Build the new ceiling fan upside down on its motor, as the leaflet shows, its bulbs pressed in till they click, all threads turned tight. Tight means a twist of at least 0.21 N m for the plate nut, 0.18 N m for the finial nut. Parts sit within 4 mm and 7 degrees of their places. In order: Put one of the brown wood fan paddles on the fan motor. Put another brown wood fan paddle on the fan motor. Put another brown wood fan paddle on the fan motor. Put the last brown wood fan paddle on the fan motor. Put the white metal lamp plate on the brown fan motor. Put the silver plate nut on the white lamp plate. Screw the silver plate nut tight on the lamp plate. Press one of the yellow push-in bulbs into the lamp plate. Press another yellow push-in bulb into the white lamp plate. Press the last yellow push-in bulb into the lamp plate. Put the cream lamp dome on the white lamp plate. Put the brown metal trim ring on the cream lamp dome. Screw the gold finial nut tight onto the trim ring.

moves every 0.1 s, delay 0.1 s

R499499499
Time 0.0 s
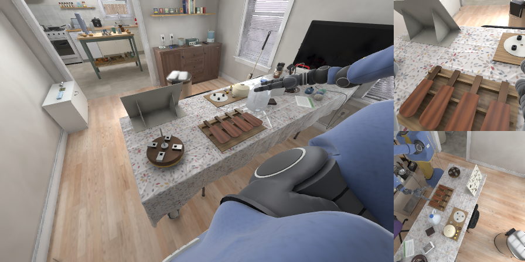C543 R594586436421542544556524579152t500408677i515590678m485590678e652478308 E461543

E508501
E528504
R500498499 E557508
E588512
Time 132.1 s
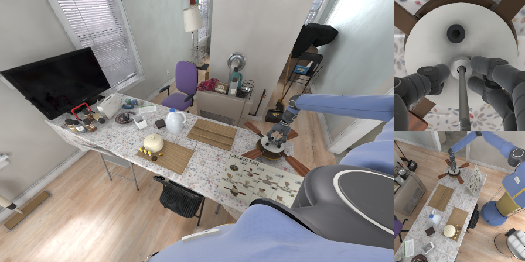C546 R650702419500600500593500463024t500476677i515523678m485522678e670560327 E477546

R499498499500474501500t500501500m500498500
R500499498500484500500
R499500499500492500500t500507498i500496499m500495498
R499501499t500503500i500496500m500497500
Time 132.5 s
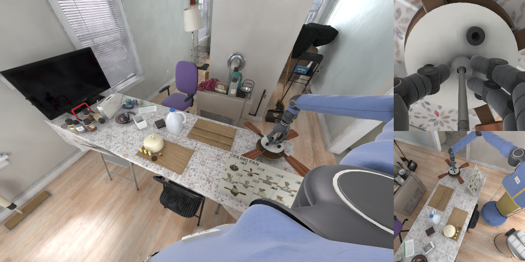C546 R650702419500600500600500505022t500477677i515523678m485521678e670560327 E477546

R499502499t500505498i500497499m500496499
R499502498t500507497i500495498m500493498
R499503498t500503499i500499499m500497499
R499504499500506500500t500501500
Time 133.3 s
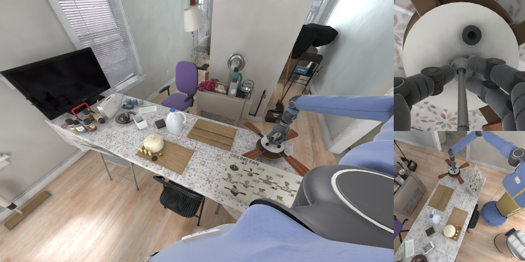C546 R650703420500600500599500486013t500483675i515519676m485518677e670561329 E477546

R499504499500547499500e496501507
R499504499500548499500
R499504499500548500500
R500504499500548500500
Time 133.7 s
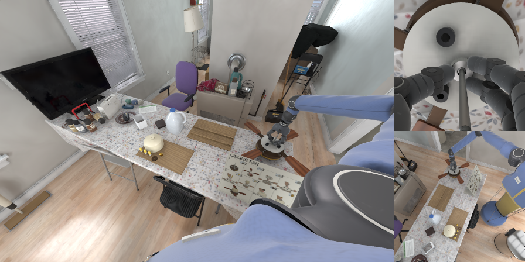C546 R650703420500600500569500427014t500483675i515519676m485519677e670561329 E477546

R500504499500549499500
R499504499500549499500
R499504498501548499500
R499504498501548499500
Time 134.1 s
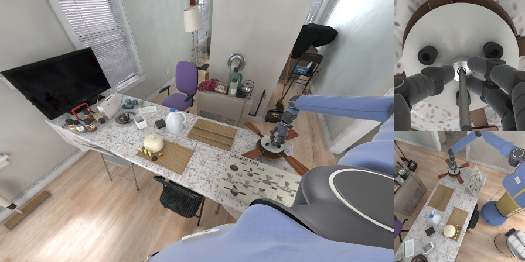C546 R651703421500600499512499401014t500483675i515519676m485519677e670561329 E477546

R499504498500548500500
R499504498500548500500
R499504498500549500500
R499504498500549500500
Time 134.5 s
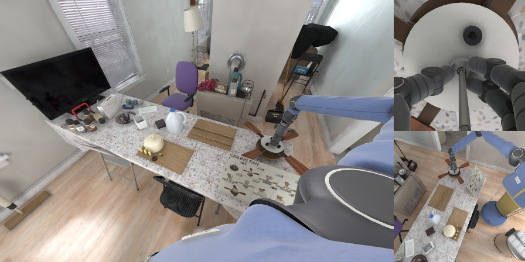C546 R651703420500600500437500422014t500483675i515519676m485519677e670562328 E477546

R499504498500548499500
R499504498500548499500e497502506
R498504498500548500500e497501505
R498504498500549500500
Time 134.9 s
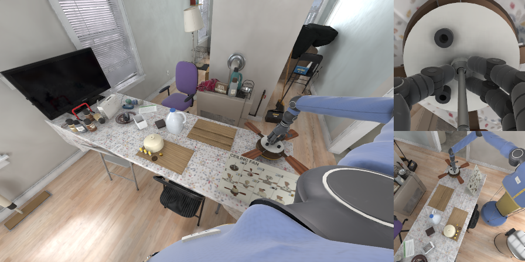C546 R652703420500600500401500483014t500483675i515519676m485519677e670561328 E477546

R499504497499549500500
R498504497500548500500
R498504497500548500500
R498504497500548500500
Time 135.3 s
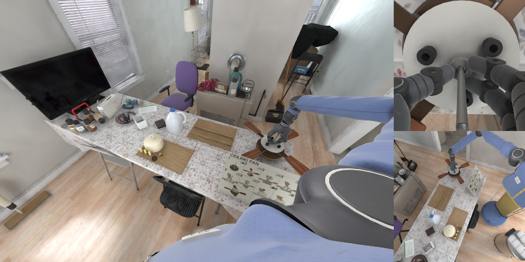C546 R651703420500600500415500553014t500482675i515519676m485518677e670561327 E477546

R497504497500549500500
R497504497500549500500
R497504498500548500500
R497504498500548500500
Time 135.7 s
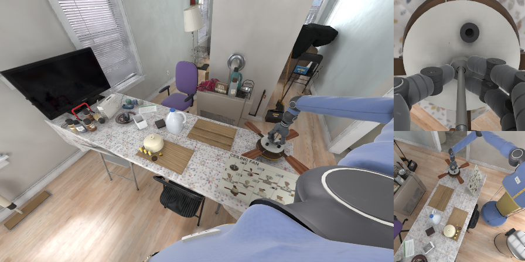C546 R651703419501600500471500596014t500482675i515519676m485518678e671562327 E477546

R496504498500548500500
R496504499501548500500e498501504
R497504499501547500500
R497504500500544500500
